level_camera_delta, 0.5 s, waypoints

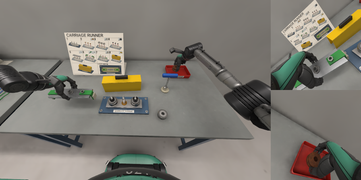R 316 421 584, 0 100 1, 22 -1 98, 46, tips 15 15 124, 24 76 125, 6 76 125, -10 43 56, -22 42 50. L -338 367 296, 1 100 1, -1 1 -100, 52, tips 15 -12 124, 24 -79 125, 7 -79 125, -10 -43 56, -22 -42 51. Base. Camera 1287, 0 76 65, 100 0 0

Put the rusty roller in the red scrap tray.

R500508504500500503485t501522496i499489498m500489497r500499500l500500500 L500498499500500500485t502470494i499516497m499515496r500500500l500500500 B500500500
